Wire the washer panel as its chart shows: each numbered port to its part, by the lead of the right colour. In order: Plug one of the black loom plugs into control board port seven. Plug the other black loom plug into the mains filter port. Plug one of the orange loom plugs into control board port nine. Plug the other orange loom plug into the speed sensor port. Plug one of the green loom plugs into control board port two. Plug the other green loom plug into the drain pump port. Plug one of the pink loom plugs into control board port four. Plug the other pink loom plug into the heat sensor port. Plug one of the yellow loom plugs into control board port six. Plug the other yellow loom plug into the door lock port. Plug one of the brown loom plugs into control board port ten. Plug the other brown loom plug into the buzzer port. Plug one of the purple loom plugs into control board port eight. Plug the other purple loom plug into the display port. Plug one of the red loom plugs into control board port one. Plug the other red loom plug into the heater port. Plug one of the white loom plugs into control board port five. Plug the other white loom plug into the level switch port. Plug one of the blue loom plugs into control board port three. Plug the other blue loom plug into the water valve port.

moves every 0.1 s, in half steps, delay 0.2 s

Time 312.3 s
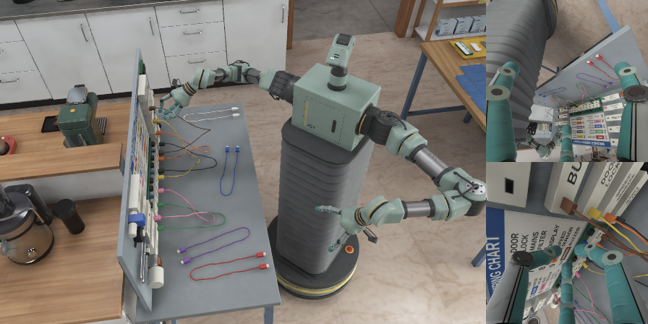C548 R401796583425561474565575491024t500482647i518511647m482510647e483788650 L569804444459585533479527406142t500582647i571459647m429459647e662752436

R541522387470498490500
R539524386472498490500
R539526386474496491500
R537528387477496492500
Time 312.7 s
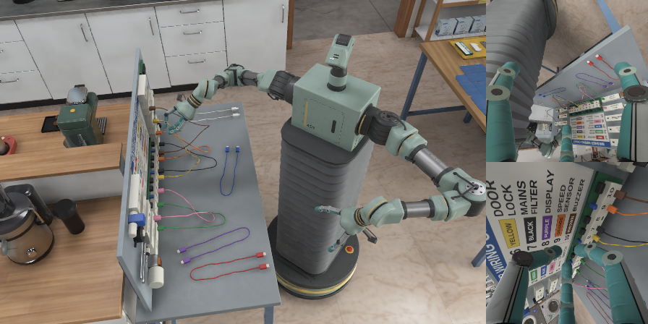C548 R409800562429560463570568478024t500483647i518511647m482510647e476789645 L569804444459585533479527406142t500582647i571459647m429459647e662752436

R535532387479496494500e441484449
R534532390483498493500e434480441
R531532397486496494500e438486433
R527532404490496495500e448512426
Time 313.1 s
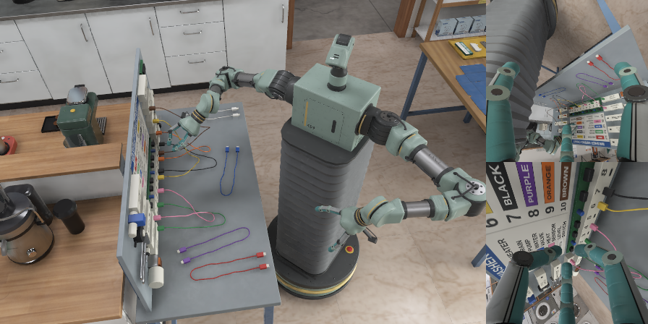C548 R415806541433558454573561471024t500483647i518511647m482510647e465786636 L569804444459585533479527406142t500582647i571459647m429459647e662752436

R528536406493496496500e468558414
R528540400497496497500e485596394
R530546391499494498500
R530548386504492499500
